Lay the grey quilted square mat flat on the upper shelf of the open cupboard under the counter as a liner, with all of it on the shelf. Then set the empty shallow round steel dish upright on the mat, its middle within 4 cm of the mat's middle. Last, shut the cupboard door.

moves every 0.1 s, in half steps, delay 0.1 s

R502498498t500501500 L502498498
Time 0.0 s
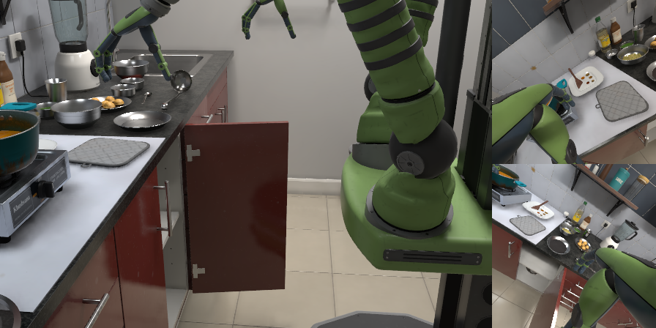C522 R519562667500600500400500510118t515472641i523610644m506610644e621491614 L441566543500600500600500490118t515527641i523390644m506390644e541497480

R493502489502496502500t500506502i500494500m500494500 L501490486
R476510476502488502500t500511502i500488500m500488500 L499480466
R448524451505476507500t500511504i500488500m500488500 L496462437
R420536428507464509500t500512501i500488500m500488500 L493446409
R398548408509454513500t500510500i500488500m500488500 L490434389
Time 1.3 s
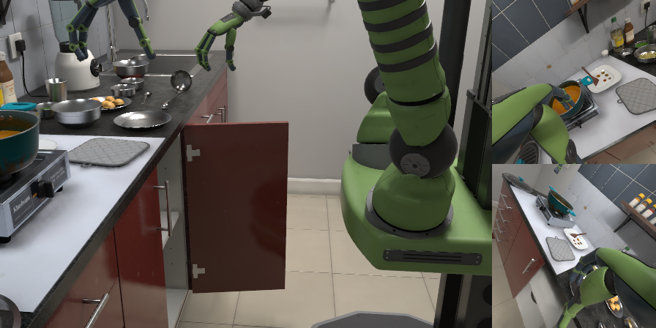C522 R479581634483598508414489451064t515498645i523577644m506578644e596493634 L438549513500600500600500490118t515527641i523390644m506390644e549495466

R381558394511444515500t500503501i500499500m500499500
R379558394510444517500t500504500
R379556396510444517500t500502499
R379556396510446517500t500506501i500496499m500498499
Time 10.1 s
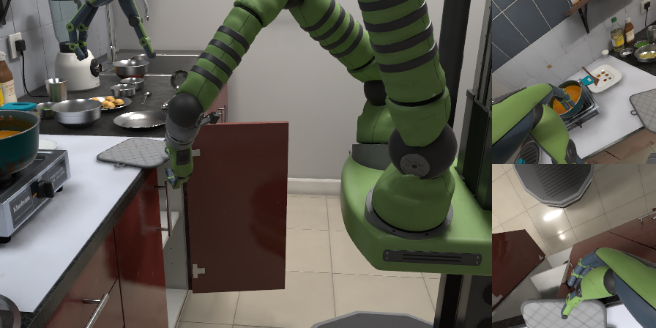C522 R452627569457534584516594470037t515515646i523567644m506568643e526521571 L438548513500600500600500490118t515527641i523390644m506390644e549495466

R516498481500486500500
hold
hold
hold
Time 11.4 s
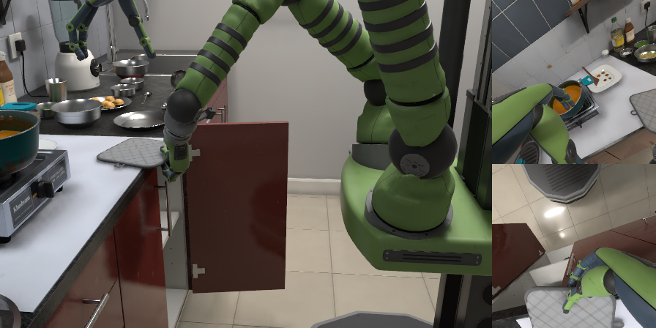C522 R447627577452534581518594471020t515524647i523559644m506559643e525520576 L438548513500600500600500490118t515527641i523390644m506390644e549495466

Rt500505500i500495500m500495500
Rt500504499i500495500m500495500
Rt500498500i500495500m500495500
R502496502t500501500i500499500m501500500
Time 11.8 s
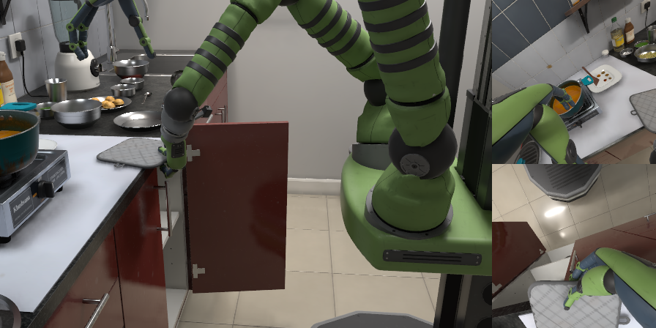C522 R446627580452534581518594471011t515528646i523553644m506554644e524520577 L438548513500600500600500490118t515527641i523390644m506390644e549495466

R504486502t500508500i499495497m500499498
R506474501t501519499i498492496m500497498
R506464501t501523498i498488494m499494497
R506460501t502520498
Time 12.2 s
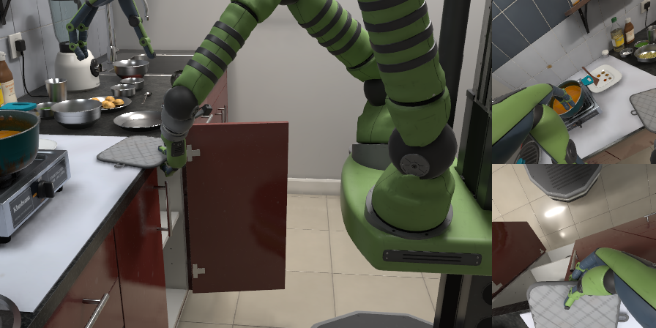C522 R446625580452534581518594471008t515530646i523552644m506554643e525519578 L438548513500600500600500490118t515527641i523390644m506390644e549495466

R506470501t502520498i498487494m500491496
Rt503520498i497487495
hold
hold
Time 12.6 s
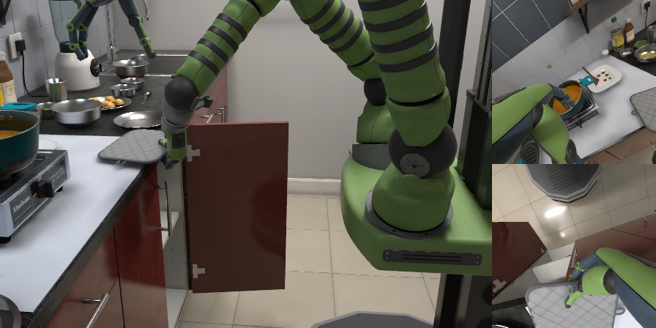C522 R446620580452534581518594471007t514531646i524552643m507554644e527517580 L438548513500600500600500490118t515527641i523390644m506390644e549495466

hold
R521492516496498498500
R543486532492494495500
R577478557487490491500
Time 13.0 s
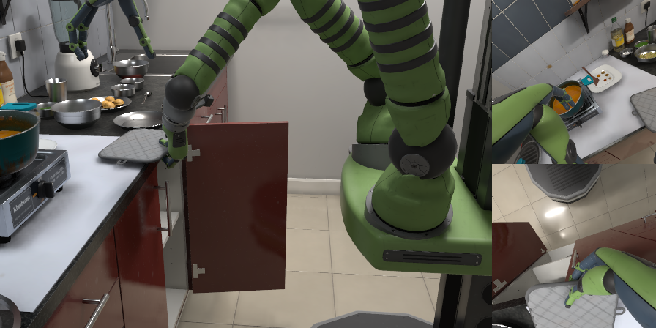C522 R448620580452535580519594470007t514531646i523552644m507554644e527516580 L438548513500600500600500490118t515527641i523390644m506390644e549495466

R603472576481488486500
R624468590477486484500
R634466597476484482500t504520498
R637466599476482482500
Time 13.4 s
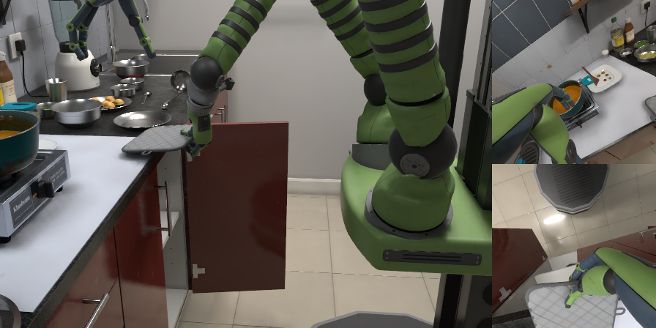C522 R463616591449546573527589463007t514531646i523552644m507554644e537506594 L438548513500600500600500490118t515527641i523390644m506390644e549495466

R637472599476482480500
R630498597476484480500
R612532591476486482500
R574582571481490484500
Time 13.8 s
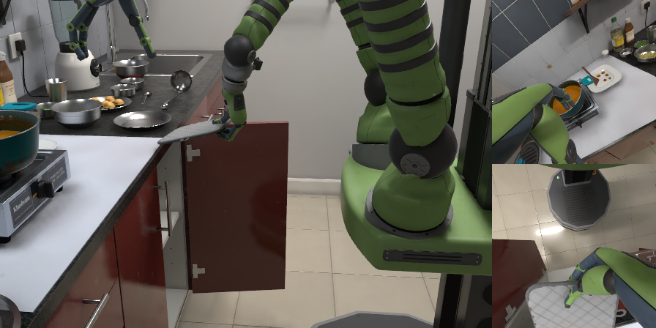C522 R483614606448560560540580455007t515531646i523552644m507554644e556496616 L438548513500600500600500490118t515527641i523390644m506390644e549495466

R536622548487494489500
R504652526493498493500e388546469
R487664515494500495500e360562449
R481668510494502495500e352578434
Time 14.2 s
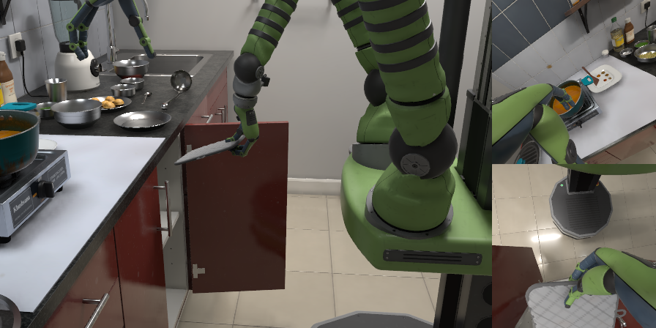C522 R489633613450567554546574451007t515531646i523552644m507554644e553498621 L438548513500600500600500490118t515527641i523390644m506390644e549495466

R479668510
R479668510494500495500t505520498
R479666510496500498500
R477658514
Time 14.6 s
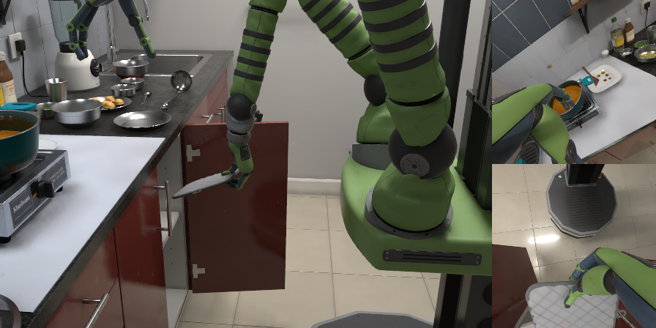C522 R485660615452570553547572449007t515531646i523552644m507554644e530511609 L438548513500600500600500490118t515527641i523390644m506390644e549495466

R474646518500498502500
R467630527505498507500e420642330
R458616536511496511500e438654325
R449604547514494517500e454658347
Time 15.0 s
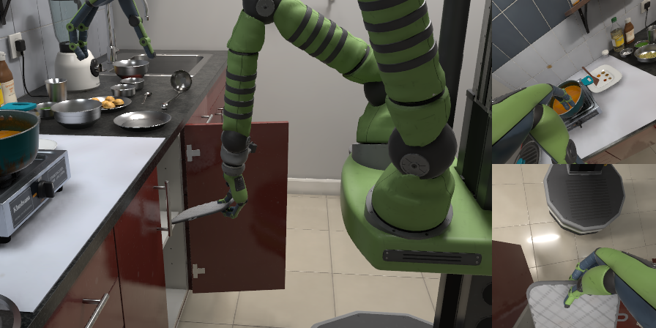C522 R481684618452569553547572449007t516531647i523552644m507553644e512532589 L438548513500600500600500490118t515527641i523390644m506390644e549495466

R436596562522490524500e467672364
R425592575527488529500e477686379
R416586582531488533500e488696394
R410580582531488533500e498698415
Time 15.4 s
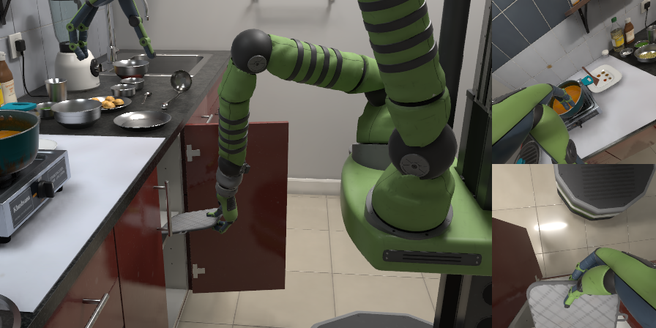C522 R470699628442557558540582460007t516531647i523552644m507553644e506557566 L438548513500600500600500490118t515527641i523390644m506390644e549495466

R407568570527488529500
R402558555520490522500
R400546537513494513500
R403538525
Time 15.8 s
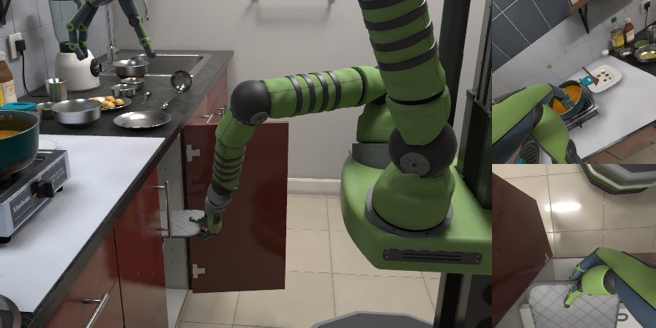C522 R455708639431539561529592474007t516531647i523552644m507553644e505585556 L438548513500600500600500490118t515527641i523390644m506390644e549494466

R416532514
R433530510
R457528506
R478528504
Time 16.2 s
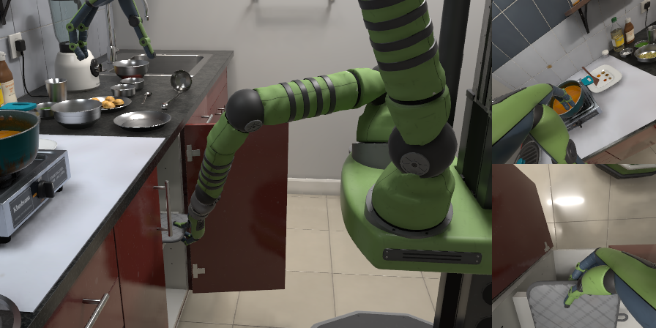C522 R441714641430537562528593476007t516531647i523552644m507553644e502592564 L438548513500600500600500490118t515527641i523390644m506390644e549494466

R492520501
hold
hold
Rt502521498i498488494
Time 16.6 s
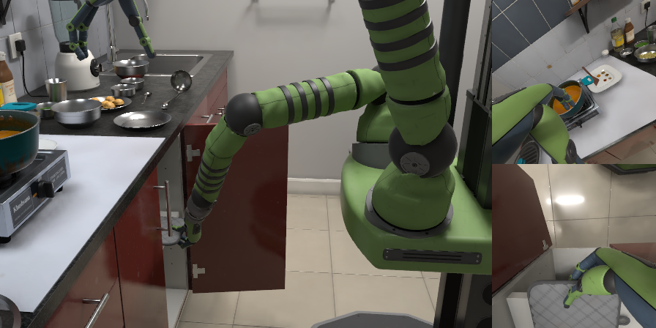C522 R439717641430537562528593476007t516530646i523552644m507552643e501595566 L438548513500600500600500490118t515527641i523390644m506390644e549494465

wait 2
Rt501511500i499494498m499497499
Rt501500500i499500500m500500501
Rt500499500i500501500m500501500
Rt500499500i500502500m501502500
R502500500t500499500i500502500m500503499
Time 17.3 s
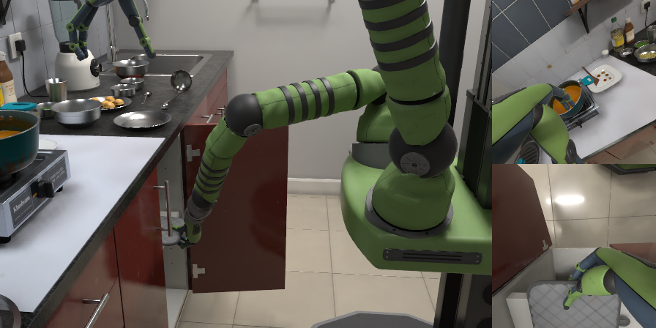C522 R439717641430537561528593476010t516528646i523553644m507553644e501596566 L438548513500600500600500490118t515527641i523390644m506390644e549494466

Rt500498500i500503500m500503500
Rt500491500i500509500m500508500
Rt499484500i500513500m500512500
Rt499484500
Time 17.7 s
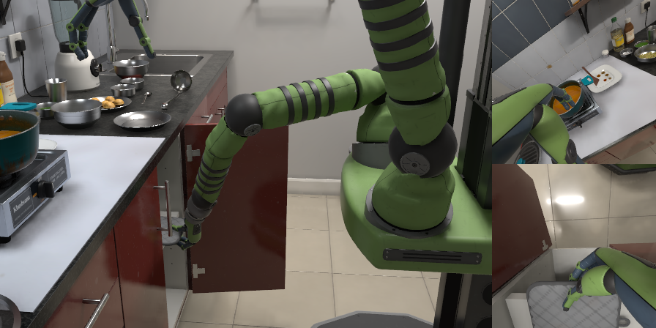C522 R440717641430537561528593476017t516525647i523557644m507557644e501596566 L438548513500600500600500490118t515527641i523390644m506390644e549494466

Rt499493500m499506500
Rt499501500
hold
hold
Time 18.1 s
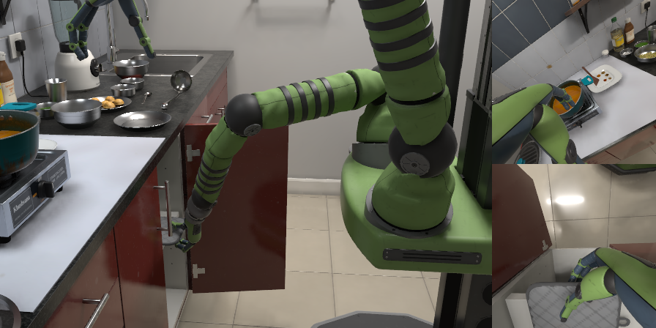C522 R440717641430537561528593476041t515512647i523567644m506567643e501596566 L438548513500600500600500490118t515527641i523390644m506390644e549494466

Rt500501500
R511498491
R526498476
R546498462496502502500
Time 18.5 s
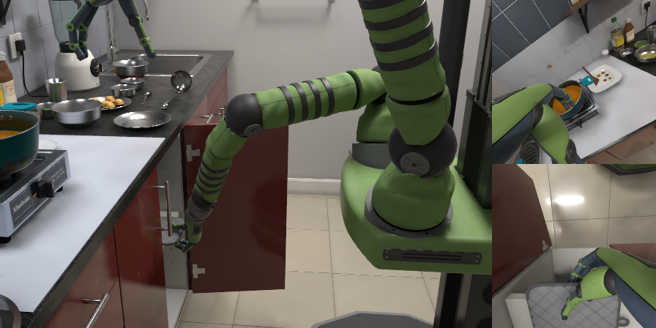C522 R440717641430537561528593476038t515514647i523567644m506567644e501596566 L438548513500600500600500490118t515527641i523390644m506390644e549494466

R561496453487504505500
R562494462471506511500
R552492481448512519500
R540490502429516525500
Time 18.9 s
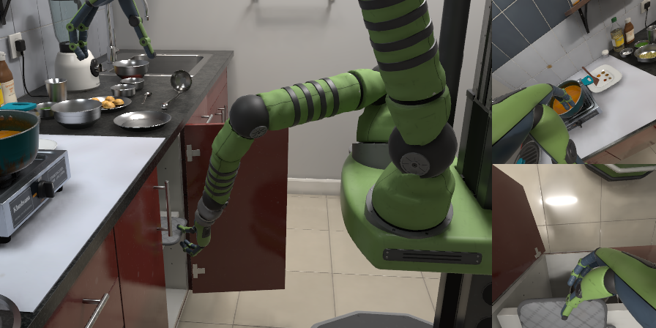C522 R449717634430540560525591468038t515514647i523567644m506567644e504594559 L438548513500600500600500490118t515527641i523390644m506390644e549494466

R533488513417520530500
R526488519413520532500
R522486520411520532500
R514488521411518532500
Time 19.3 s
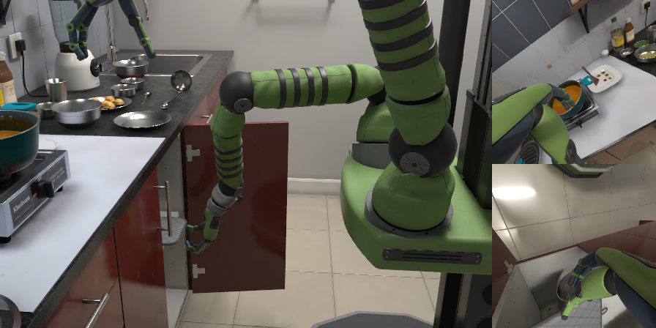C522 R454717635429552547506572431038t515514647i523568644m506567644e497584579 L438548513500600500600500490118t515527641i523390644m506390644e549494466

R506488525410518534500
R500490526410520534500
R495490528410520534500
R485490527417518530500e532562656
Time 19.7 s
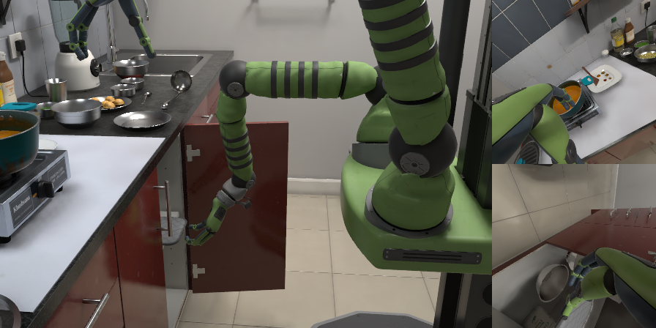C522 R454716637423557529488532406038t515514647i523568644m506567644e495584610 L438548513500600500600500490118t515527641i523390644m506390644e549494465

R471492525429514525500
R452492522448510519500
R434492516469506513500
R420494513
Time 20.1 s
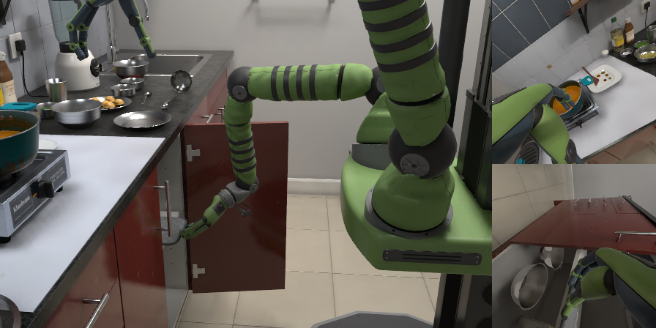C522 R450715640418555516479496402038t515514647i523568644m506567644e500592631 L438548513500600500600500490118t515527641i523390644m506390644e549495466

R413494510
R409494509
R407496509500500500500
R415498508
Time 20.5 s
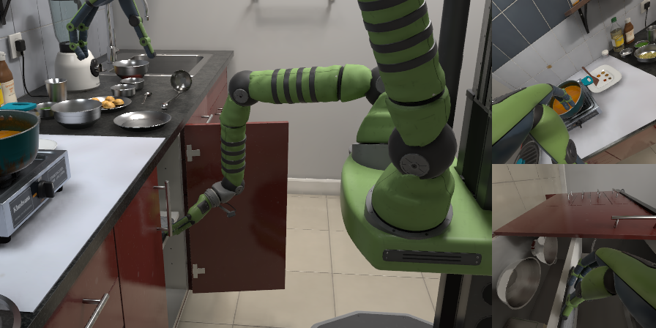C522 R436714642417554513478489403038t515514647i523567644m506567644e501595633 L438548513500600500600500490118t515527641i523390644m506390644e549495466

R429498505
R449498503
R470496503
hold
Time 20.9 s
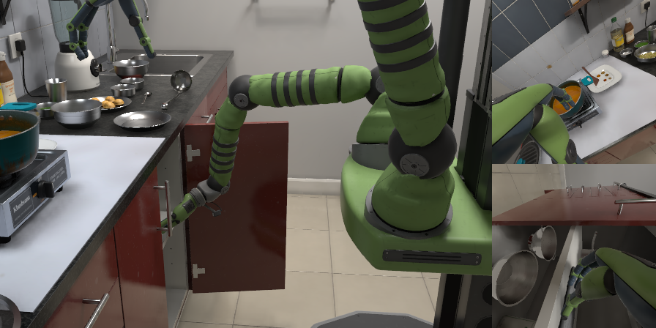C522 R425714642417554513478489403038t515514647i523567644m506567644e501598633 L438548513500600500600500490118t515527641i523390644m506390644e549495466

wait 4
R502498498
hold
R502496496
R500496498
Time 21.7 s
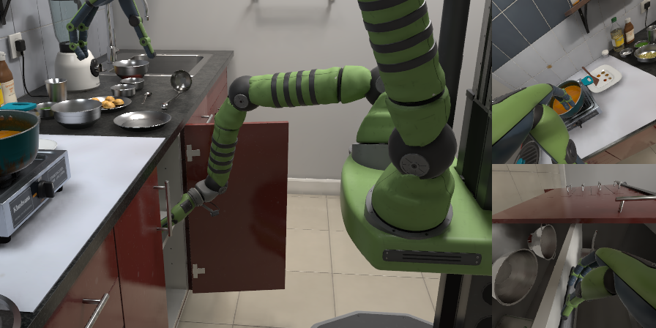C522 R423714643417554513478489403038t515514647i523567644m506567644e501599632 L438548513500600500600500490118t515527641i523390644m506390644e549495466

hold
hold
R525490492498500500500t500502500i500496500m500498500
R551480487496502502500t500504500i500494500m500495500e496468496
R591464476494504501500t500504500i500494500
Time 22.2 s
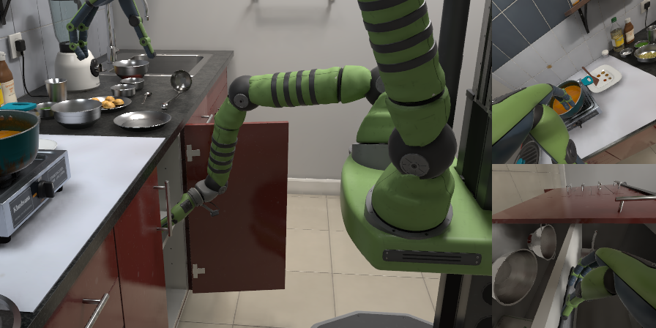C522 R424714642417554513478489403038t515514647i523567644m506567644e501598632 L438548513500600500600500490118t515527641i523390644m506390644e549495466

R619450469490506501500t500505500i500495500m500495500
R638434467486508503500t500505500m500496500
R640416469480512502500t500501500i500498499m500499500
R622388479470518503500t500508500i499495498m500498499e517404534
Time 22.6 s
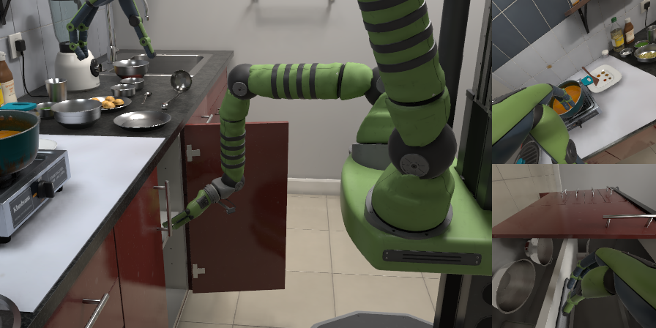C522 R440708638417554513475484404025t515520647i523560644m506561644e500588633 L438548513500600500600500490118t515527641i523390644m506390644e549495466

R597362493459524504500t500501500i500499500m500499500e528392545
R564340508451530505500t500507500i500497499m500498499e539378552
R536326519445532507500t500498500i500503501m500500501e551368555
R516318526443534507500
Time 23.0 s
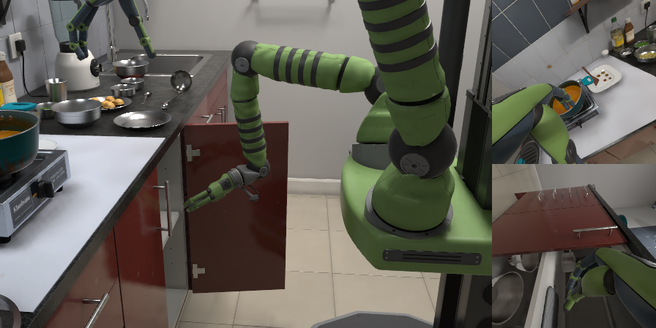C522 R457689636417555513465467412019t515524647i523557643m506559643e504572639 L438548513500600500600500490118t515527641i523390644m506390644e549495466

R507314531441536507500i500503501
R503314530439536506500
R503314532439536506500
R503314532441536507500e603356518
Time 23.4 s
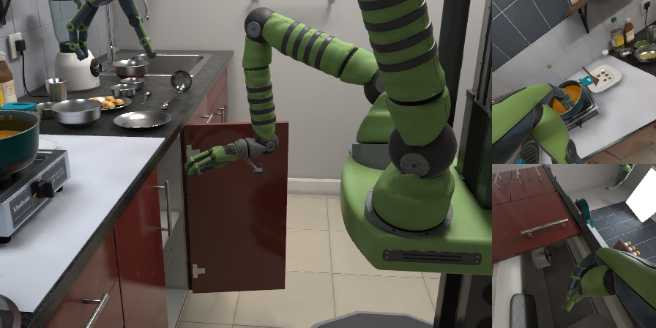C522 R458661641418556511451442435022t515523647i523559644m506560644e514549647 L438548513500600500600500490118t515527641i523390644m506390644e549495466

R501316530441536507500e610358506
R499324530441536509500e611372498
R491344527441536510500
R476394522442534517500
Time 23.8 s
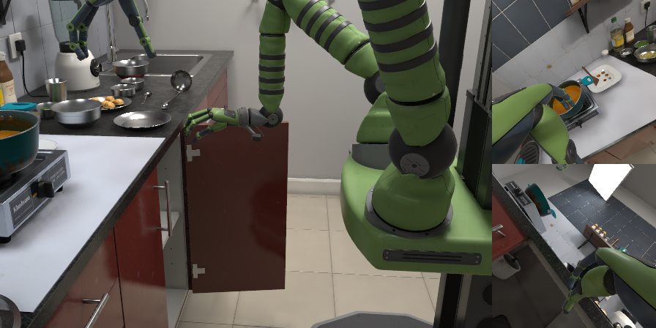C522 R458633646418557509443424468022t515523647i523559644m506560644e531527649 L438548513500600500600500490118t515527641i523390644m506390644e549495466

R462446515450530521500
R465482509464522519500
hold
R492498501
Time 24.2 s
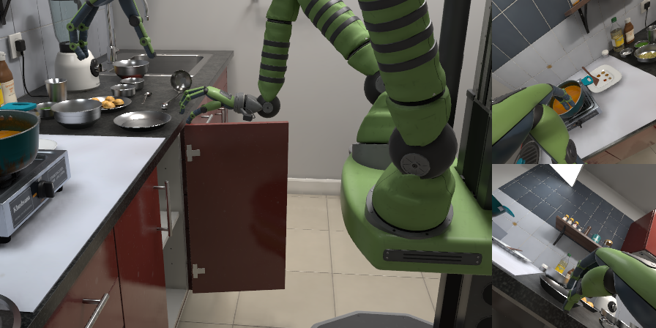C522 R454620648415552507448415500022t515523647i523559644m506560644e537522649 L438548513500600500600500490118t515527641i523390644m506390644e549495466

hold
hold
hold
hold
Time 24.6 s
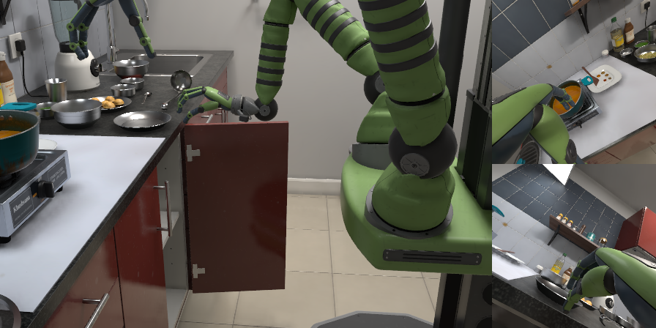C522 R452620649414550508450413504022t515523647i523559644m506560644e535523649 L438548513500600500600500490118t515527641i523390644m506390644e549495466

R480500500
R460502500
R444504501
R442504503
R445504503
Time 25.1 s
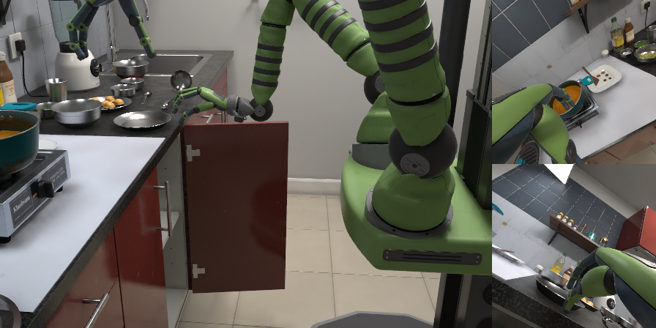C522 R448620649414550508450413504022t515523647i523559644m506560644e534525649 L438548513500600500600500490118t515527641i523390644m506390644e549495466

R451504503
R468504501
R482500500
hold
